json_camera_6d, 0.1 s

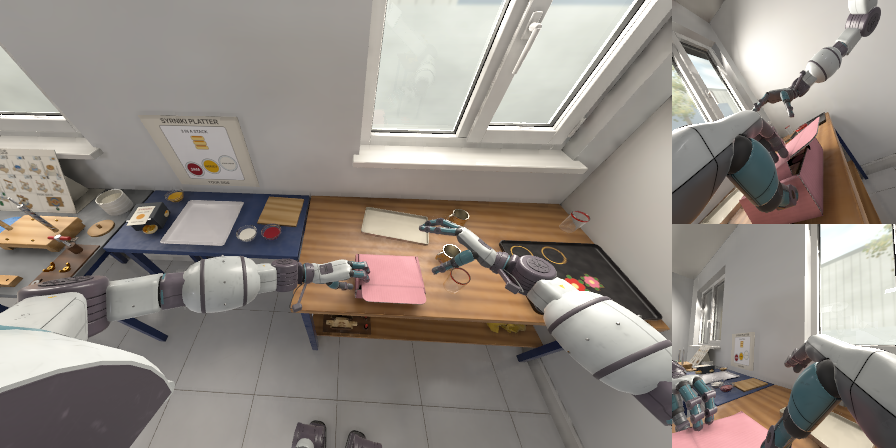R 306 79 721, -76 23 61, -24 -97 7, 119, tips 21 -13 152, 30 128 154, 5 130 155. L 73 199 775, 63 41 66, -75 55 37, 48, tips 21 -23 154, 30 -91 154, 6 -93 155. Base. Head 11 48. Camera 803, 0 -66 -75
{"right": {"position": [0.306, 0.079, 0.721], "rotation": [-0.605, 0.099, -0.790, -0.245, -0.967, 0.066], "gripper": 0.119, "thumb": [0.021, -0.013, 0.152], "index": [0.030, 0.128, 0.154], "middle": [0.005, 0.130, 0.155]}, "left": {"position": [0.073, 0.199, 0.775], "rotation": [0.209, 0.726, -0.655, -0.750, 0.549, 0.369], "gripper": 0.048, "thumb": [0.021, -0.023, 0.154], "index": [0.030, -0.091, 0.154], "middle": [0.006, -0.093, 0.155]}, "base": [0.000, 0.000, 0.000], "head": [0.184, 0.844]}

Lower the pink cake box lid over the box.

{"right": {"position": [0.292, 0.072, 0.726], "rotation": [-0.642, -0.059, -0.764, -0.151, -0.968, 0.201], "gripper": 0.119, "thumb": [0.021, -0.014, 0.152], "index": [0.030, 0.130, 0.154], "middle": [0.005, 0.130, 0.155]}, "left": {"position": [0.053, 0.195, 0.759], "rotation": [0.208, 0.727, -0.655, -0.751, 0.547, 0.369], "gripper": 0.048, "thumb": [0.021, -0.023, 0.154], "index": [0.030, -0.091, 0.154], "middle": [0.006, -0.092, 0.154]}, "base": [0.000, 0.000, 0.000], "head": [0.185, 0.844]}
